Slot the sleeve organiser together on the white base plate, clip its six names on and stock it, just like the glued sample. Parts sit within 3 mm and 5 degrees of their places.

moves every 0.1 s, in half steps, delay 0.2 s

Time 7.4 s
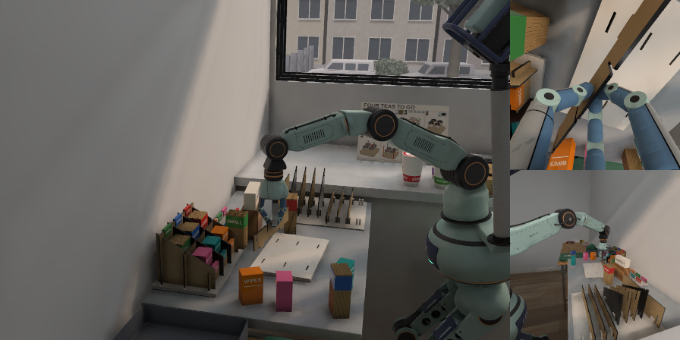C517 R517661636502600501592498462000t500490646i504504645m494504645e598582658

hold
hold
hold
R500502502498500500500
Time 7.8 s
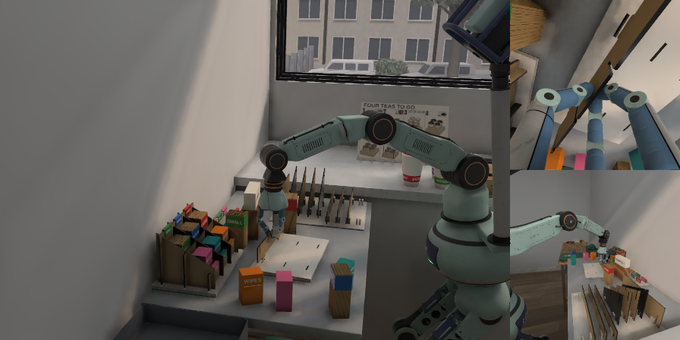C517 R516667636501600501595499468000t500490646i504504645m494504645e597583657

R498508502498498502500
R496510503498496502500
R498510500
R500512500
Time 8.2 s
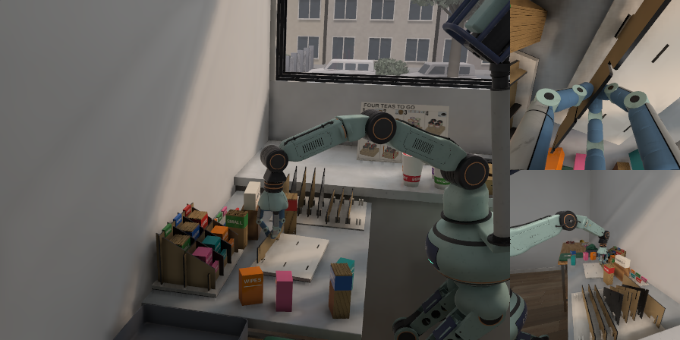C517 R516668636500600500595500469000t500490646i504504645m494504645e597583658

R500512500
R500512500
R500510500
R500510500
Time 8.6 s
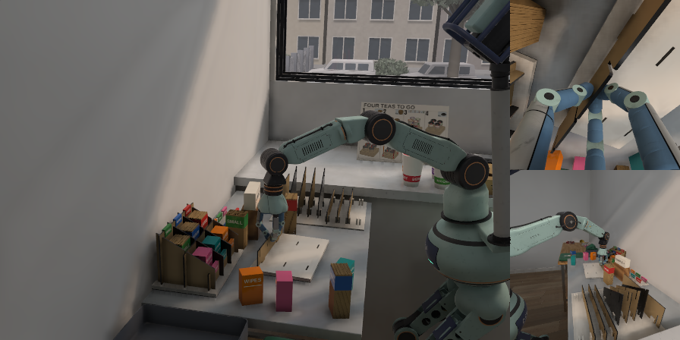C517 R516671636500600499595500470000t500490646i504504645m494504645e597584658

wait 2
R500500500t500519489i479487483m522487483
Rt500508496i490494494m510494494
Rt500499500i501500500m499500500
Rt500497500i502501500m498501500
Rt500496500i504502500m496502500
